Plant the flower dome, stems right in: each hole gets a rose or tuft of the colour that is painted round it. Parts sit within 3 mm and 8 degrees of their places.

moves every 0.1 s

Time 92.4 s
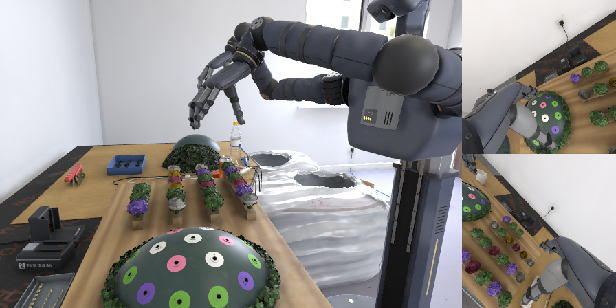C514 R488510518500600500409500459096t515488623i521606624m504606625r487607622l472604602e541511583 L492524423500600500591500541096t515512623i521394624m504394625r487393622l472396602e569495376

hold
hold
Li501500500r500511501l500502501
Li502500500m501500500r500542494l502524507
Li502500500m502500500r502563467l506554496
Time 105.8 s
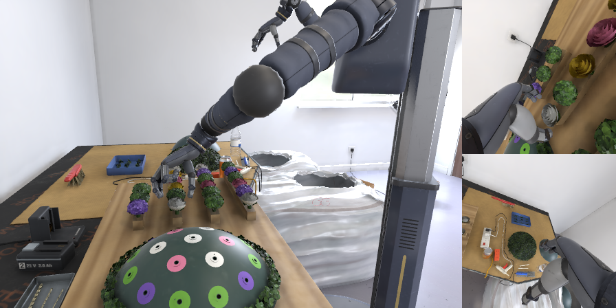C514 R539467608500600500407500537096t515488623i521606624m504606625r487607622l472604602e623468615 L461578445500593464600500498066t515493624i523412626m506412626r490460566l479461560e512506389

L501514498t500494500i500504500m500505500
L500513499t500495500i500504500m500505500
L500510500t500496500i500504500m500505500
L500506500t500496500i500504500m500505500
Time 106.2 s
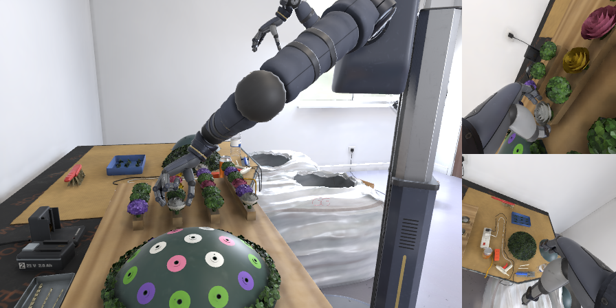C514 R539467608500600500407500537096t515488623i521606624m504606625r487607622l472604602e622468615 L461584444500593464600500498053t515486624i523417626m506419626r490460566l479461560e513509390

L500503500t500496500i500505500m500506500
Li500505500m500506500
Lt500501500i500505500m500502500
Li500505500m500500499
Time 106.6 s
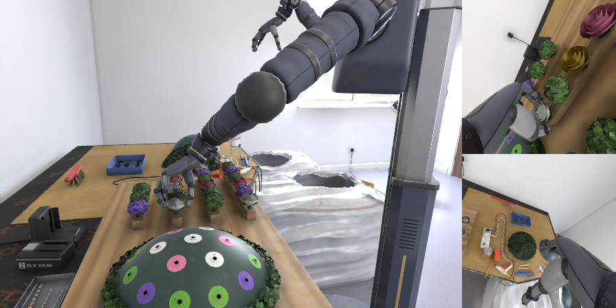C514 R539467608500600500407500537096t515488623i521606624m504606625r487607622l472604602e622468615 L461585444500593464600500498046t515485624i523423626m506424626r490460566l479461560e513509391

Li500501500m500501499
Lt500494499i500501499m500503499r500500499
Lt501489499i500502499m500505499r500500497l500500497
L500499500t501487499i500505500m500506499l501500497
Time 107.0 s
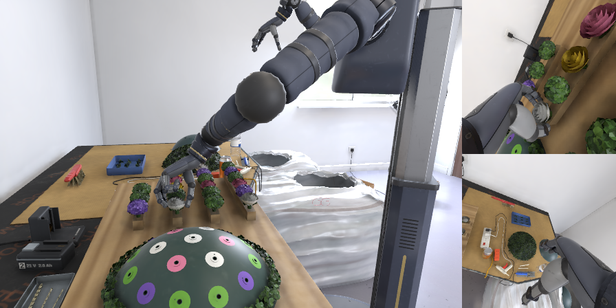C514 R539467608500600500407500537096t515488623i521606624m504606625r487607622l472604602e622468615 L461585444500593464600500498044t515484624i523424625m506425625r490460565l478461559e513509391

L500494500i500505500m500506499r500500497
L500488500i499507500m500507499r500500497l501499498
L501482498i499506499r500500497l501500498
L502478493r500500497l500500498
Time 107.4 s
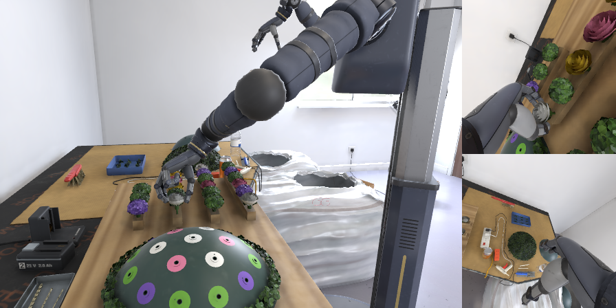C514 R539467608500600500407500537096t515488623i521606624m504606625r487607622l472604602e622468615 L461580444499593464600500498041t516482624i523426626m506427625r490460561l479460555e513507389

L505477482t500489498r500500497l500500498e503482479
L509479470e508477470
L512481461r500499498l500499498e514474464
L513481457
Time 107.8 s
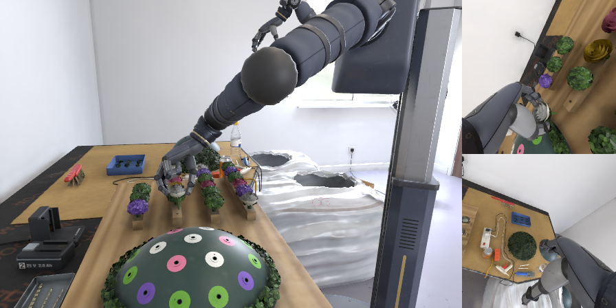C514 R539467608500600500407500537096t515488623i521606624m504606625r487607622l472604602e623468615 L465571432499593464600500498039t515481624i523426625m506427625r491460558l479460553e516498377

L514482455
L514483455r499499499l500499499
L514484455
L514485454t500489498i500506499m500508498l500499499
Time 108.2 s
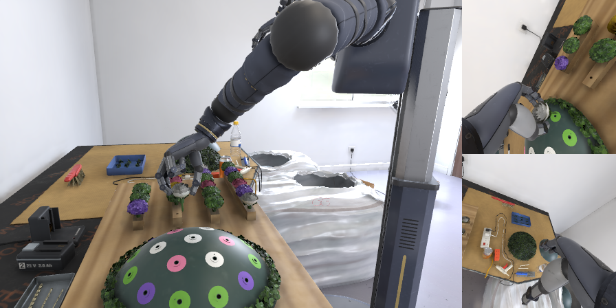C514 R539467608500600500407500537096t515488623i521606624m504606625r487607622l472604602e622468615 L471563413499593464600500498038t515480624i523427625m506427625r490459557l478459552e527484362

L514486454r500499499
L514487454
L513489455
L513491457
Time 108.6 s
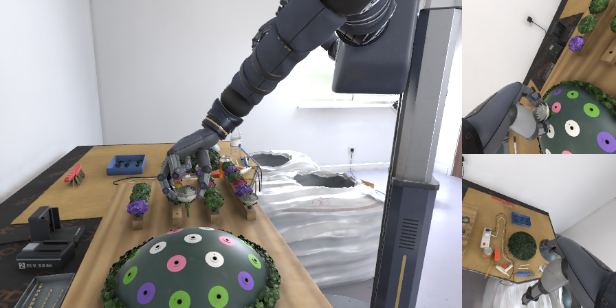C514 R539467608500600500407500537096t515488623i521606624m504606625r487607622l472604602e622468615 L477557392499593464600500498037t515480624i523428625m506429625r490458556l478458551e539466353

L511495465
L508499473
L504503483500499500500
L502507492
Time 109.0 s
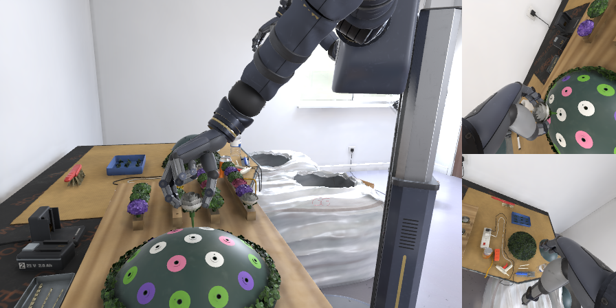C514 R539467608500600500407500537096t515488623i521606624m504606625r487607622l472604602e622468615 L481557380500593464600500499037t515480624i523428625m506429625r490458556l478458551e545457351

hold
L500502500
hold
hold
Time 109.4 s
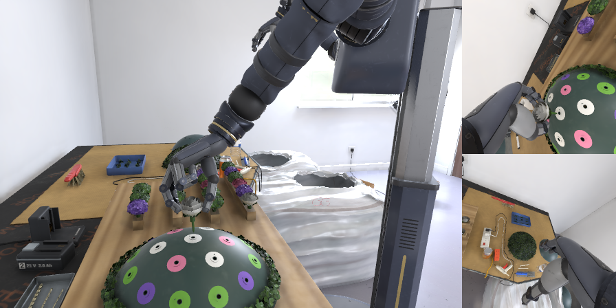C514 R539467608500600500407500537096t515488623i521606624m504606625r487607622l472604602e622468615 L481558380500593464600500499036t515480624i523428625m506429625r490458556l478458551e544458351

L500503499
L499506499
L499508499
L499508500
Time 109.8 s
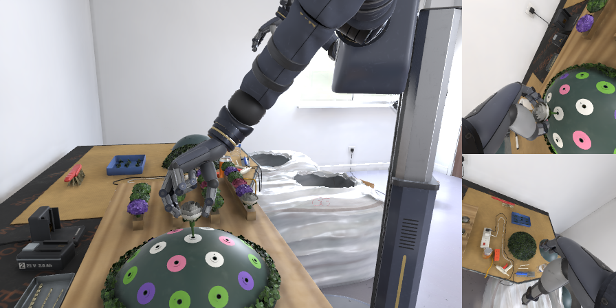C514 R539467608500600500407500537096t515488623i521606624m504606625r487607622l472604602e622468615 L481561379500593464600500499036t515480624i523428625m506429625r490458556l478458551e543459351

L500509500
L501510500
L500510500
L500510500
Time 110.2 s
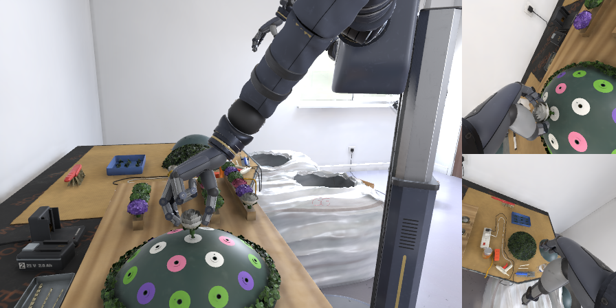C514 R539467608500600500407500537096t515488623i521606624m504606625r487607622l472604602e622468615 L481565379500593464600500499036t515480624i523428625m506429625r490458556l478458551e542462352

L500508500
L500505500
hold
hold
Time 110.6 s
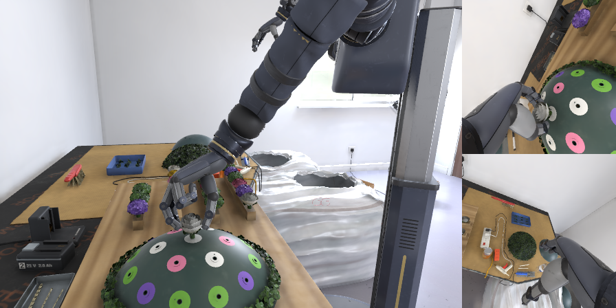C514 R539467608500600500407500537096t515488623i521606624m504606625r487607622l472604602e622468615 L481567379500593464600500499036t515480624i523428625m506429625r490458556l478458551e541463352

hold
Lt502489499r500499499
Lt501492499i500503500m500505499
Lt500497500i500501500m500502500r499500500
L500500500t500501500i500499500m500499500r500501500
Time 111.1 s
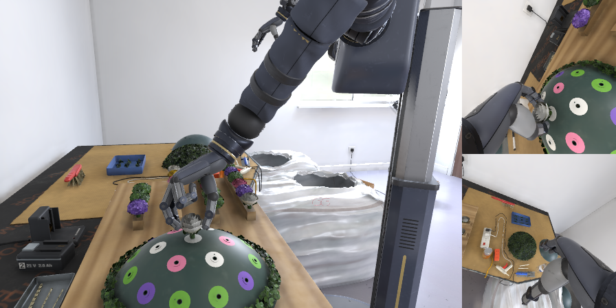C514 R539467608500600500407500537096t515488623i521606624m504606625r487607622l472604602e622468615 L481567379500593464600500499037t515480624i523428625m506429625r490457556l478458551e541463352

L500499500t500502500i500498500m500498500
L500497500t500503500i500497500m500497500
L500492500t500504500i500496500m500496500
L499487500t500511500i500488500m500487500r500502503l500502504
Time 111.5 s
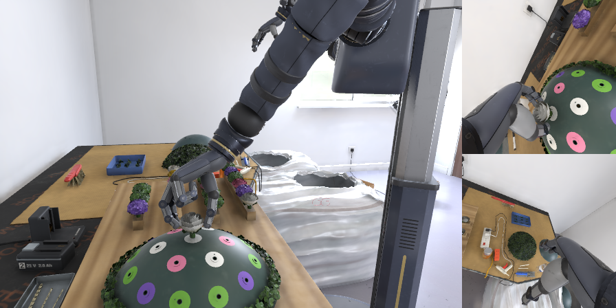C514 R539467608500600500407500537096t515488623i521606624m504606625r487607622l472604602e622468615 L481565379500593464600500499044t515484624i523425625m506425625r490458556l478458551e541462352

L497484504t500511500i500487500m500486500r500501506l500501503
L494484510r500501505l501502505
L486491522498501500500t500503500l500500503
L478499535497502500500r500500502l500500503
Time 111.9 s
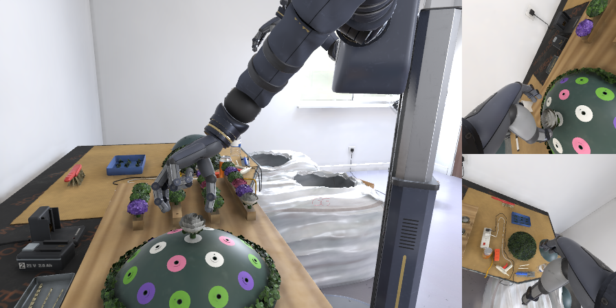C514 R539467608500600500407500537096t515488623i521606624m504606625r487607622l472604602e622468615 L478559384499593463600500498068t515495624i524412625m506412625r490460562l478460556e541463352

L473505542495502500500r500500502l500500502
L472507545493502501500r500500502
L472508546493502501500r500500502l501500501e466544527
L472508546493503501500r500500502l501500501e465539533
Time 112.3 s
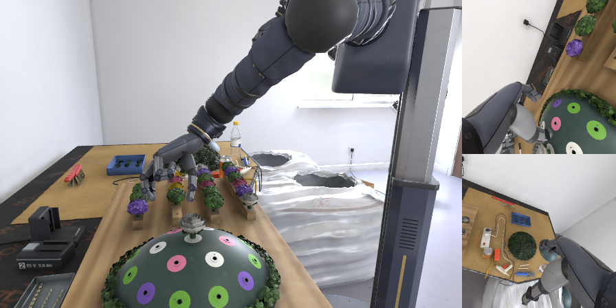C514 R539467608500600500407500537096t515488623i521606624m504606625r487607622l472604602e622468615 L465562403498589455600500495068t515495624i524412625m506412625r490460564l478460558e528482361

L472509546493503501500r500500502
L473510546493503501500l500501501
L473511546493503501500
L472511545493502501500
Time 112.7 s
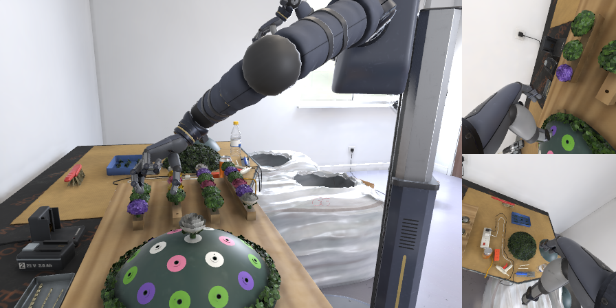C514 R539467608500600500407500537096t515488623i521606624m504606625r487607622l472604602e622468615 L453566423495584446600500491068t515495624i524412625m506412625r490460566l479461559e514497379

L473512545493502501500
L473512545493503501500
L474513544493503501500e481513555
L474514542494503501500
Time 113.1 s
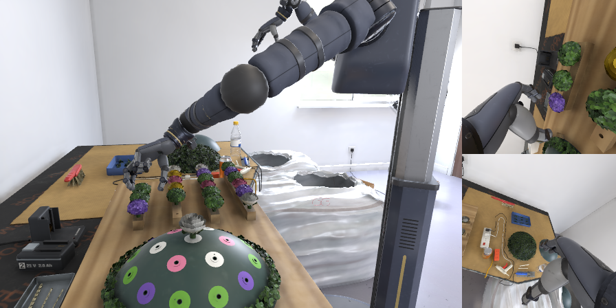C514 R539467608500600500407500537096t515488623i521606624m504606625r487607622l472604602e622468615 L441571442493577437599500488068t515495624i524412625m506412625r490460566l479461560e505506402

L478513536496502501500
L483513528498501501500
L489511517499501501500
L494508509
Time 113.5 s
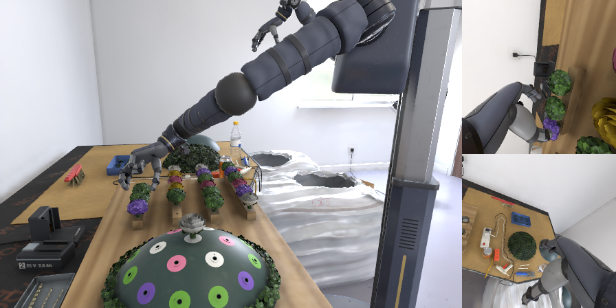C514 R539467608500600500407500537096t515488623i521606624m504606625r487607622l472604602e622468615 L433577455491574433599500486068t515495624i524412625m506412625r490460566l479461560e502509420

L498504503
hold
hold
hold
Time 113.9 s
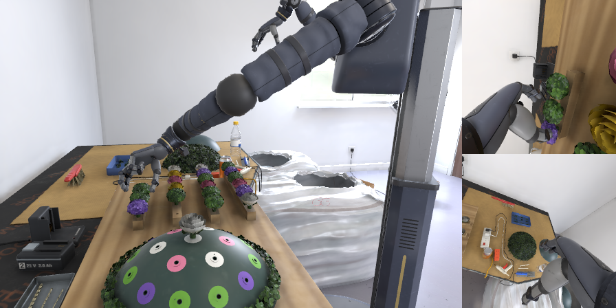C514 R539467608500600500407500537096t515488623i521606624m504606625r487607622l472604602e622468615 L432578456490574434599500486068t515495624i524412625m506412625r490460566l479461560e502510422

L500506499t500496500i500505500m500504500
L500512499t500495500m500505500
L500514500t500495500i500505500m500505500
L500513501t500495500i500505500m500505500
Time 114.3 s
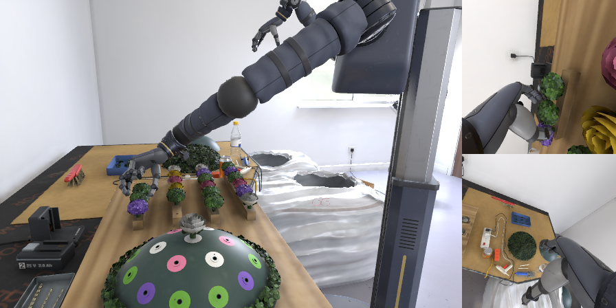C514 R539467608500600500407500537096t515488623i521606624m504606625r487607622l472604602e622468615 L432582456490574434599500486059t515490624i523417625m506416625r490460566l479461560e503511424

L500510500t500495500i500505500m500505500
L500507500t500496500i500505500m500505500
Lt500496500i500505500m500505500
Lt500496500i500505500m500505500
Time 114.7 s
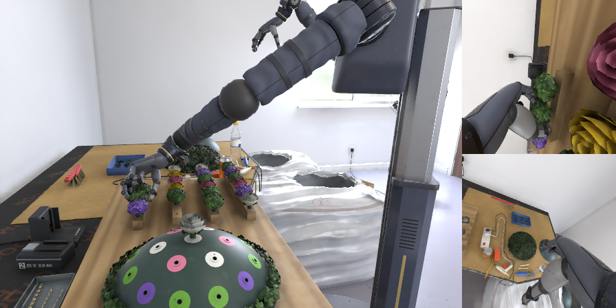C514 R539467608500600500407500537096t515488623i521606624m504606625r487607622l472604602e622468615 L432585456490574434599500486048t515486624i523423625m506422625r490460566l479461560e504512426

Lt500501500i500501500m500505500
Lt500498500m500501500
Lt501493499i500502499m500501499r500500499l500500499
L500500500t501487499i500505500m500503499r500500497l501500497
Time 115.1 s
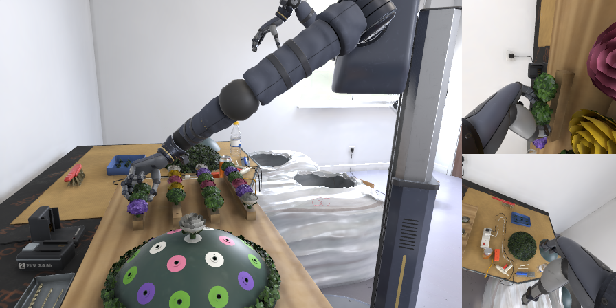C514 R539467608500600500407500537096t515488623i521606624m504606625r487607622l472604602e622468615 L432585456490574434599500486047t515486624i524424625m506424625r490460566l479461559e504512425

Li500505500m500505499
L500499500t500488499i499507500m500506499r500500497l501499497
L500494500i499507499m500507499r500500497l501500497
L500486499r500500497l500500498
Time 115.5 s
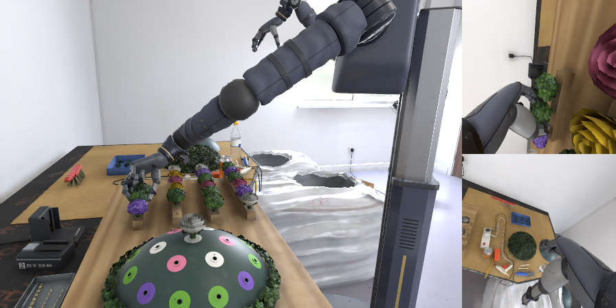C514 R539467608500600500407500537096t515488623i521606624m504606625r487607622l472604602e622468615 L432584456490574434599500486043t515483625i524425626m506425625r490460562l479461555e504512425

L500477498r500500497l500500498
L500470495501500499500e492485482
L501466485502501496500t501489498r500499497l500499498
L502466473503501494500
